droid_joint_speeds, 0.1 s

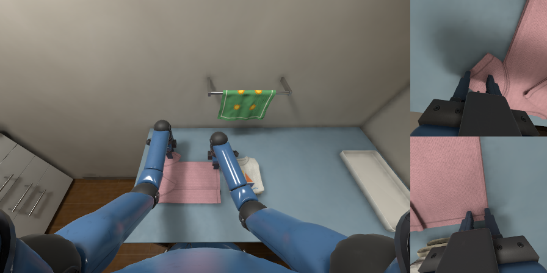R joints -19 20 81 0 -101 -71, 530 -59 18, 0 0 -100, 100 1 0, 28. L joints -2 28 69 0 -97 -88, 600 199 17, 0 0 -100, -100 0 0, 38. Torso joints 681. Base. Head 0 52. Camera 106 0 801, 62 0 -78, 0 -100 0

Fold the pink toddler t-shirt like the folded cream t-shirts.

[0.00, 0.01, -0.02, 0.00, 0.01, 0.00, 0.70, 0.00, 0.01, -0.02, 0.00, 0.01, 0.00, 0.59, 0.000, 0.000, 0.000, 0.00, 0.00, 0.00]
